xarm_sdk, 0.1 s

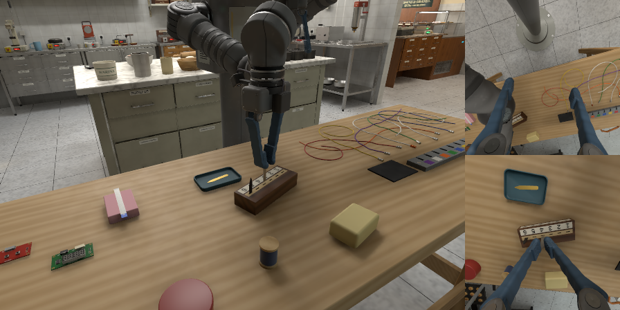R 643 -329 944, 0 0 -100, -26 97 0, 7. L 340 -15 1124, 0 0 -100, 47 88 0, 124. Camera 1061 -654 1217, -77 45 -44, 52 86 -3
right.set_servo_cartesian([643.5, -328.7, 944.3, -180.0, -0.2, -164.8])
right.set_gripper_position(51)
left.set_servo_cartesian([340.0, -15.4, 1124.4, -179.9, 0.0, 151.7])
left.set_gripper_position(850)

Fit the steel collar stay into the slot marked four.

right.set_servo_cartesian([643.5, -328.7, 942.1, -180.0, -0.2, -164.8])
right.set_gripper_position(0)
